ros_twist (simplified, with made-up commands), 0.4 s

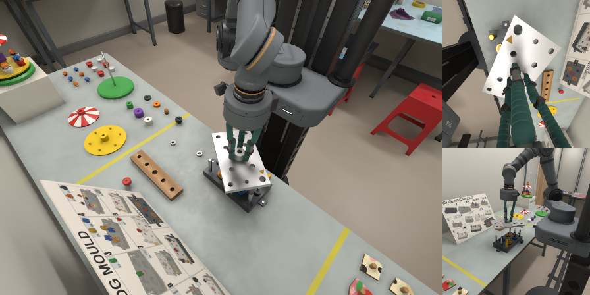R 376 92 179, -1 0 -100, 82 58 -1, 30. Base. Camera 694 293 657, -48 -41 -78, -67 74 3

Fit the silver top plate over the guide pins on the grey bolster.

twist: {linear: {x: -0.023, y: -0.002, z: -0.056}, angular: {x: 0.00, y: 0.00, z: 0.73}}
gripper: {position: 0.000}
cmd_vel: {linear: {x: 0.000, y: 0.000}, angular: {z: 0.000}}
